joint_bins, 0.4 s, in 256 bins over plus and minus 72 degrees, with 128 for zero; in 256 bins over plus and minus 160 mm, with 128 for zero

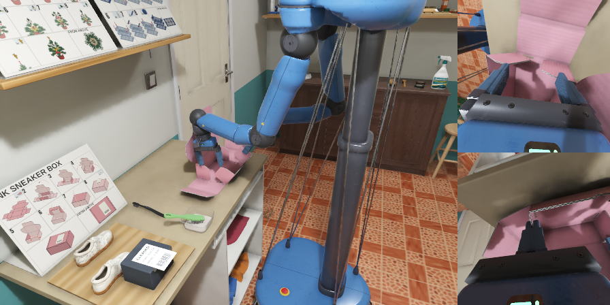R joints -31 -21 111 -16 -65 37, 381 -100 79, 49 0 -87, 4 100 3, 2. L joints -12 14 84 5 -107 -77, 469 111 103, -18 -5 -98, 98 -1 -18, 94. Torso joints 795. Base. Camera -153 1226 807, 38 -80 -46, -91 -41 -3

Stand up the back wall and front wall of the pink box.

139 153 114 146 89 85 0 128 128 128 128 128 128 255 128 128 128 128
